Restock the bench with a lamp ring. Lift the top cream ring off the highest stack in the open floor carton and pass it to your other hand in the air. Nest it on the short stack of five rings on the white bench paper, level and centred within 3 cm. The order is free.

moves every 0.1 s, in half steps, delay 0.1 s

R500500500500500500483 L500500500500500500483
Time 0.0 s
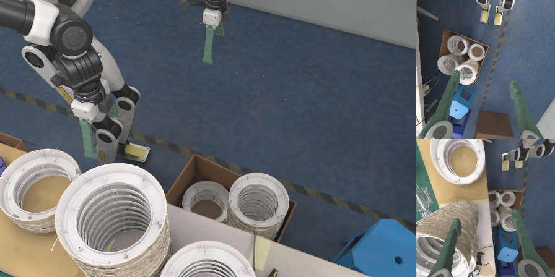C556 R437713393500600500531500595124e383586375 L511723489500600500530500595124e511631558

R505500504500496500500 L502502499
R509498508502488499466 L503504498499500498467e500494500
R519496516502474496500 L506510498498498497500
R531492525502462496463 L509512496498496497474
R539490533501450494500 L512516493496496495500e502524503
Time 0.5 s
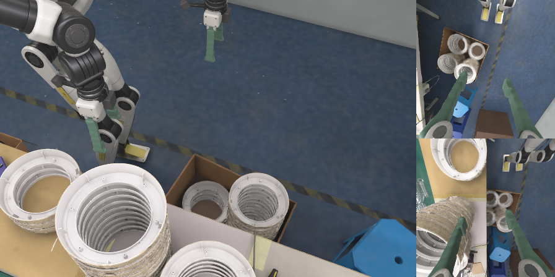C556 R441712396502600501513498599082e386585376 L512725489502600499529501596083e512631558

R548488539501438492474 L517520493494496495474e505534506
R551488542501434492500 L520526490494494495500e504536509
R551486542500432490474 L524526485492494493474e502532506
R547484540500432490500 L527530483491492492500e501530504
R547480537499432488500e515508497 L531532482492492489500e501526504
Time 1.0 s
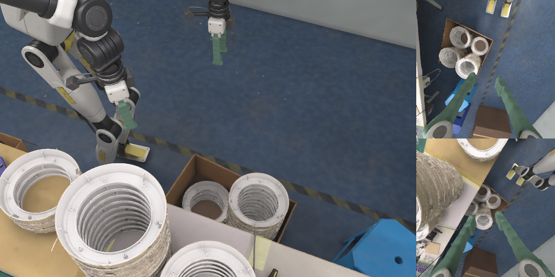C556 R454708407508600504453500588040e396581380 L518732485508599493524505597040e512640560

R546480536499432488500e511512495 L534534482490492490500
R545480534498434487500 L536532481491492492500
R544476537495434486500e514502502 L539530479491490492500
R542474536495432486500e510508497 L539530479491490492500
R539472533495432486500e510500503 L541530478490492493500
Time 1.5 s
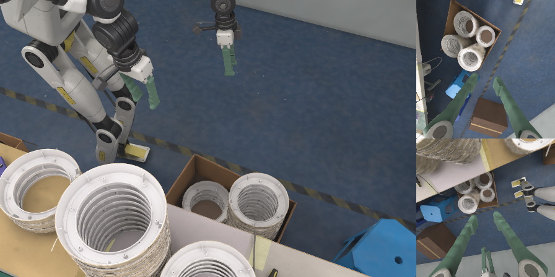C556 R466702417516598508410511543040e400583380 L528741480516598487516511598040e512646559

R540470530494432485500e509492508 L541528478490492493500
R538468532492434486500e506502498 L541528478491492492500
R537468530492434486500e507504500 L541526478492492493500
R536464528491434484500e505492506 L542524476491492494500e492534493
R535462527490434483500 L542524476491492494500e489544495
